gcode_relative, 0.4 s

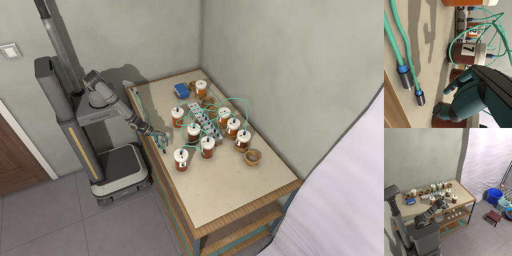R 317 -470 60, 5 -69 -72, 100 1 5, 14, tips 13 21 105, 13 58 105, 5 37 62. Base. Camera 70 -1360 1187, 30 61 -73, 90 -43 0

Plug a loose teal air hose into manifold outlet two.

G91 G1 X-0.9 Y-0.5 Z-6.6 A-0.1 B-0.6 C0.0 S14.1
